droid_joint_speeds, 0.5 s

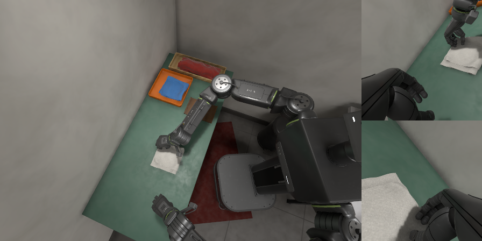R joints 78 35 -102 83 46 -55 74, 604 -166 816, 0 1 -100, 99 -11 0, 18, tips 12 24 104, 17 55 105, 3 54 105, -11 55 102, -23 57 92. L joints 104 34 -117 83 104 -36 1, 592 106 947, 1 0 -100, -72 69 0, 22, tips 13 -22 104, 18 -56 105, 3 -57 105, -10 -57 103, -23 -58 92. Torso joints 676. Base. Camera 521 89 1783, -2 -39 -92, -100 6 -1

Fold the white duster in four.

[-0.01, 0.05, 0.00, 0.19, -0.09, -0.11, 0.13, 0.78, 0.000, 0.000, 0.000, 0.000, 0.000, 0.000, 0.000, 0.000, 0.000, 0.000, 0.000, 0.000, 0.000, 0.000, 0.000, 0.00, 0.00, 0.00, 0.00, 0.00, 0.00, 0.00, 0.73, 0.000, 0.000, 0.000, 0.000, 0.000, 0.000, 0.000, 0.000, 0.000, 0.000, 0.000, 0.000, 0.000, 0.000, 0.000, 0.000, 0.000, 0.000, 0.000]
